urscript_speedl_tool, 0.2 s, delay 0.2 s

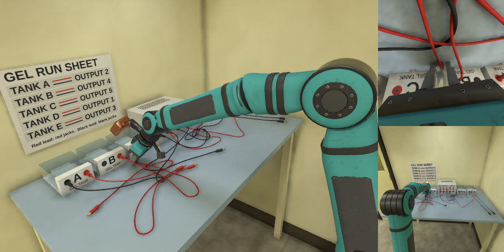R -255 489 813, -54 81 23, -39 0 -92, 25. Camera 505, -3 40 92, 100 7 0

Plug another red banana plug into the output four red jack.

speedl(in_tool([-0.002, 0.001, -0.001, 0.00, 0.00, 0.00]), a=5)
rq_move(255)
